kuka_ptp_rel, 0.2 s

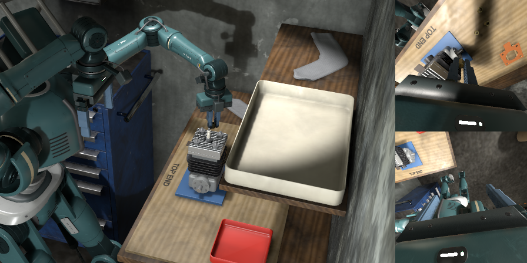R joints 164 32 -117 89 -31 110 -128, 311 -166 527, 0 0 -100, 0 -100 0, 110. L joints 117 63 -118 98 -79 84 -21, 460 356 185, 1 -1 -100, 80 60 0, 13. Torso joints 420. Base. Camera 799 -1071 1240, -21 77 -60, 96 29 3

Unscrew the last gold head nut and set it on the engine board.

R: PTP_REL {A1 0.00, A2 -0.06, A3 0.01, A4 0.00, A5 0.02, A6 -0.03, A7 0.04}
L: PTP_REL {A1 -2.22, A2 4.42, A3 -3.26, A4 2.00, A5 -3.74, A6 -4.69, A7 4.96}
L: GRIP(0.0)
